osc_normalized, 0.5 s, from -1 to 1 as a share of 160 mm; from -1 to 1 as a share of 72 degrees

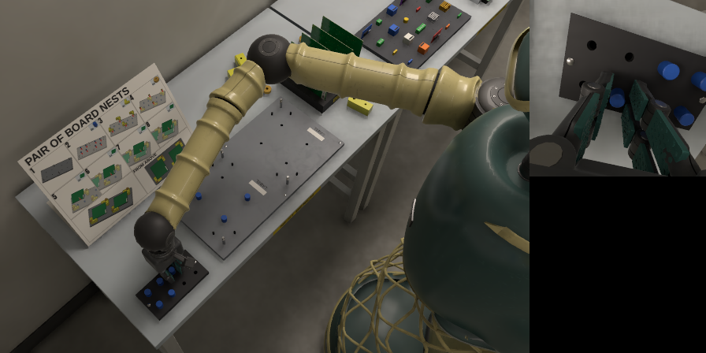R 732 183 23, 0 0 -100, 47 88 0, 22. Base. Camera 379 590 1317, 13 -49 -86, -97 -26 0

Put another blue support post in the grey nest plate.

[-0.002, 0.001, 0.005, 0.000, 0.000, 0.000, 0.88, 0.000, 0.000, 0.000]
